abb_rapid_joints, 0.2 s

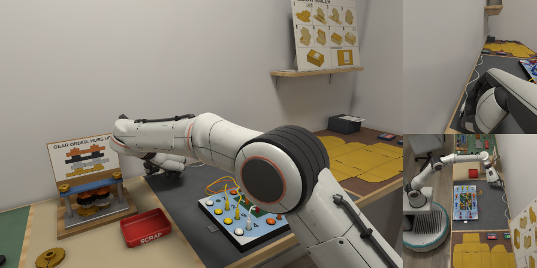R joints -17 40 62 -72 79 112, 860 69 21, 56 1 -83, 1 -100 0, 9, tips 25 45 155, 25 88 156, 9 62 105, -14 57 93, -30 55 84. Torso joints 296. Base. Camera 90 313 419, 84 -44 -31, -48 -88 -3
MoveAbsJ [-17.4,39.7,62.3,-72.4,79.3,112.3], vmax, fine, tool0;
g_MoveTo 8.6;
Set_thumb [24.6,44.9,154.9];
Set_index [25.2,87.7,156.5];
Set_middle [8.9,62.0,105.4];
Set_ring [-13.7,57.1,93.3];
Set_little [-30.3,55.4,84.4];
Set_torso [295.8];
Set_base [0.0,0.0,0.0];

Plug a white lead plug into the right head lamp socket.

MoveAbsJ [-16.0,43.4,56.6,-71.5,79.7,109.9], vmax, fine, tool0;
g_MoveTo 9.0;
Set_thumb [24.6,44.3,154.4];
Set_index [25.0,87.8,156.4];
Set_middle [8.8,62.0,105.5];
Set_ring [-13.8,57.3,92.6];
Set_little [-30.0,55.4,84.4];
Set_base [-0.1,0.1,0.0];
